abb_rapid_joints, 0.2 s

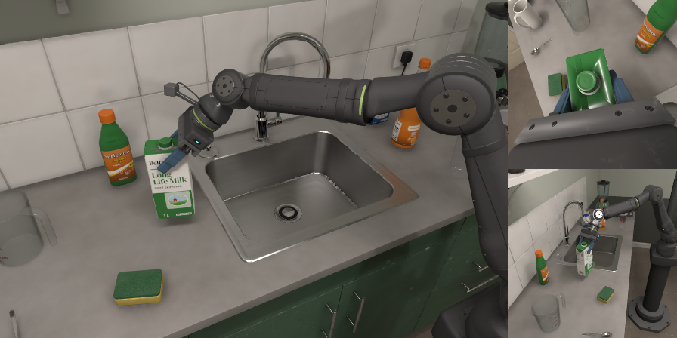R joints 53 39 58 34 48 -51, 553 -558 214, 68 -22 -70, -30 -95 0, 59. Camera 676 162 732, -34 -71 -62, -90 43 0
MoveAbsJ [53.2,39.4,58.4,34.4,47.7,-51.1], vmax, fine, tool0;
g_MoveTo 59.2;

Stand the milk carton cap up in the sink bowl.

MoveAbsJ [57.7,35.7,63.9,37.0,47.9,-55.7], vmax, fine, tool0;
g_MoveTo 50.9;
